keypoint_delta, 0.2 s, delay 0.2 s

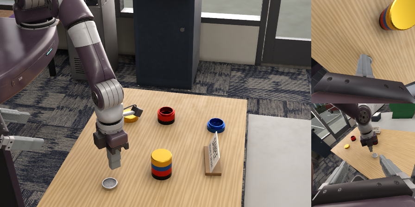R -308 585 795, 71 50 49, 51 12 -85, 94. L -124 754 868, 1 100 1, 52 0 -85, 0. Base. Camera 807, -1 54 84, 100 2 0

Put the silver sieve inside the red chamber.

R500500500500500500500500500 L483513469501500499498500498 B500500500
